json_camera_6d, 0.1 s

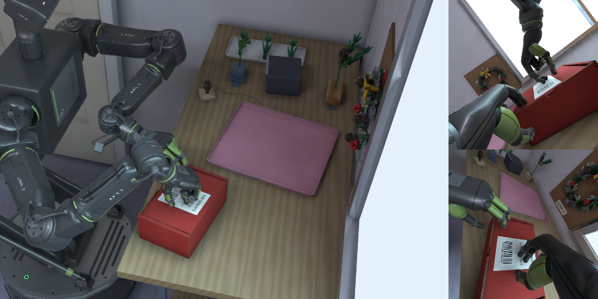R -115 127 1471, -13 77 63, 81 -28 51, 24, tips 15 29 124, 25 70 126, 6 65 125, -10 40 66, -22 39 60. L -139 59 1581, 52 78 35, -73 19 65, 51, tips 15 -14 125, 23 -79 125, 6 -81 125, -10 -40 66, -21 -39 59. Base. Camera 2051, 5 -71 -70
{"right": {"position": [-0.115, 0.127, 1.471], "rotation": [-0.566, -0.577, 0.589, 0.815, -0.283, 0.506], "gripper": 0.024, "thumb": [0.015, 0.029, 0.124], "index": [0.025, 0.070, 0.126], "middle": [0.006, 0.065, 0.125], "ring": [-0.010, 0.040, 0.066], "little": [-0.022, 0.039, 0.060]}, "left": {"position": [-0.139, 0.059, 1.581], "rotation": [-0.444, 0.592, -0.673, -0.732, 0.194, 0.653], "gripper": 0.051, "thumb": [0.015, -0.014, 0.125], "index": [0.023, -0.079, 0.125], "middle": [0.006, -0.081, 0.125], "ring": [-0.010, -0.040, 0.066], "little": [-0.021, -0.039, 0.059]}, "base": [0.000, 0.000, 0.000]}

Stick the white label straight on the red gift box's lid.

{"right": {"position": [-0.136, 0.132, 1.473], "rotation": [-0.567, -0.579, 0.587, 0.812, -0.271, 0.517], "gripper": 0.022, "thumb": [0.015, 0.028, 0.125], "index": [0.024, 0.066, 0.125], "middle": [0.006, 0.064, 0.125], "ring": [-0.010, 0.040, 0.066], "little": [-0.021, 0.039, 0.060]}, "left": {"position": [-0.138, 0.067, 1.588], "rotation": [-0.446, 0.591, -0.672, -0.747, 0.168, 0.643], "gripper": 0.036, "thumb": [0.015, -0.014, 0.125], "index": [0.024, -0.079, 0.125], "middle": [0.006, -0.071, 0.125], "ring": [-0.010, -0.040, 0.066], "little": [-0.021, -0.040, 0.060]}, "base": [0.000, 0.000, 0.000]}
